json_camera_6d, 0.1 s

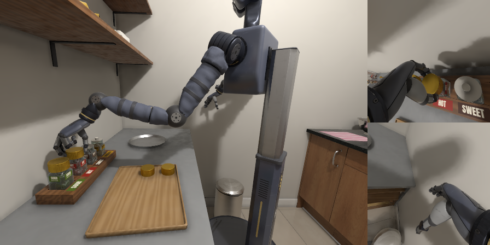R 232 -129 1392, -3 98 22, -78 -16 61, 96, tips 15 -12 123, 21 106 124, 4 106 125, -13 107 122, -28 104 102. L -436 114 652, -2 97 22, 84 -10 54, 51, tips 17 -10 125, 24 -77 125, 6 -76 125, -10 -43 56, -22 -42 51. Base. Camera 395, 2 -98 -22
{"right": {"position": [0.232, -0.129, 1.392], "rotation": [-0.629, 0.152, -0.763, -0.777, -0.156, 0.609], "gripper": 0.096, "thumb": [0.015, -0.012, 0.123], "index": [0.021, 0.106, 0.124], "middle": [0.004, 0.106, 0.125], "ring": [-0.013, 0.107, 0.122], "little": [-0.028, 0.104, 0.102]}, "left": {"position": [-0.436, 0.114, 0.652], "rotation": [-0.549, -0.196, 0.813, 0.836, -0.105, 0.539], "gripper": 0.051, "thumb": [0.017, -0.010, 0.125], "index": [0.024, -0.077, 0.125], "middle": [0.006, -0.076, 0.125], "ring": [-0.010, -0.043, 0.056], "little": [-0.022, -0.042, 0.051]}, "base": [0.000, 0.000, 0.000]}

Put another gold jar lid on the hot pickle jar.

{"right": {"position": [0.232, -0.129, 1.393], "rotation": [-0.629, 0.153, -0.762, -0.777, -0.156, 0.610], "gripper": 0.096, "thumb": [0.015, -0.012, 0.123], "index": [0.021, 0.106, 0.124], "middle": [0.004, 0.106, 0.125], "ring": [-0.013, 0.107, 0.122], "little": [-0.028, 0.104, 0.102]}, "left": {"position": [-0.436, 0.115, 0.653], "rotation": [-0.118, -0.221, 0.968, 0.993, -0.006, 0.120], "gripper": 0.037, "thumb": [0.018, -0.037, 0.121], "index": [0.023, -0.064, 0.123], "middle": [0.005, -0.063, 0.122], "ring": [-0.010, -0.042, 0.056], "little": [-0.021, -0.042, 0.051]}, "base": [0.000, 0.000, 0.000]}
